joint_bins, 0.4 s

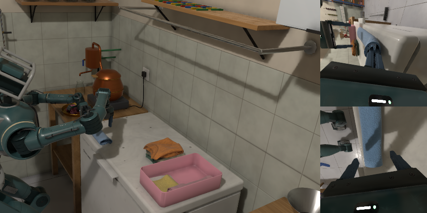R joints 111 28 -96 88 -70 88 -40, 484 -83 84, 1 11 -99, 98 17 3, 91. L joints 64 53 -63 95 -46 59 -165, 480 108 31, 0 -92 -39, 14 39 -91, 3. Torso joints 240. Base. Camera -165 -1620 927, 51 77 -39, 85 -53 8

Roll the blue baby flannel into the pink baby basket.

128 108 117 120 123 132 164 217 128 128 128 128 128 128 128 0 128 128 128 128
